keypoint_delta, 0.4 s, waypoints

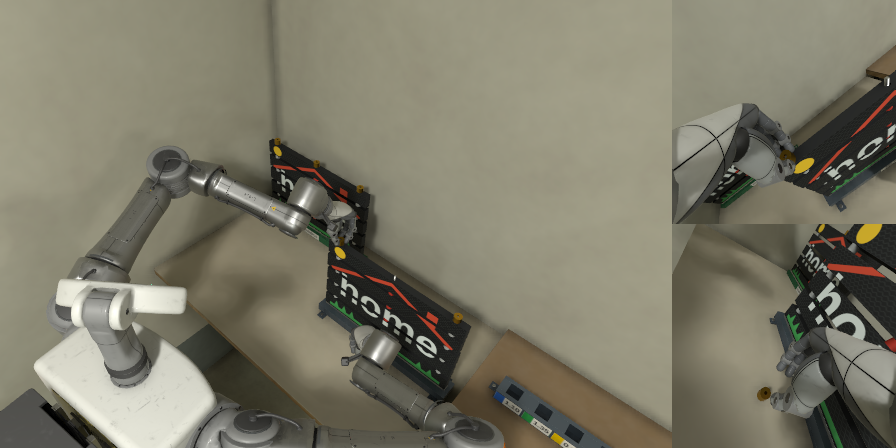R 115 1194 747, 0 100 0, -18 0 98, 34, tips 14 26 134, 25 76 135, 7 75 135, -11 43 71. L 53 941 959, 0 100 1, -73 0 -68, 9, tips 17 -38 133, 27 -64 135, 4 -63 135, -11 -46 60. Base. Camera 1270, 3 68 74, 100 -4 0

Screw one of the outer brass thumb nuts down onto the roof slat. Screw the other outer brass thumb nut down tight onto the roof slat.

R500500500499500505501500496t500500500r500500500 L501500500505500509498500487t501469486i496519492m501516492r500501501 B500500500
